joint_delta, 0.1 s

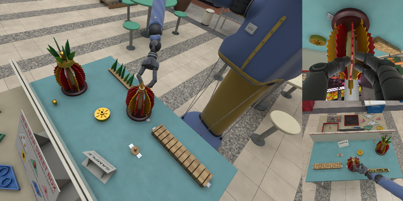R joints 91 59 -122 121 -7 -13 -5, 734 -133 179, 49 65 -58, -77 64 6, 9, tips 0 -16 177, 15 15 178, -15 14 178. Torso joints 796. Base. Camera 1059 447 813, -37 -54 -76, -90 42 13

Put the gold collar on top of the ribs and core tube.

R502506500505498501499499t500500500i500500500m500500500 B500500500
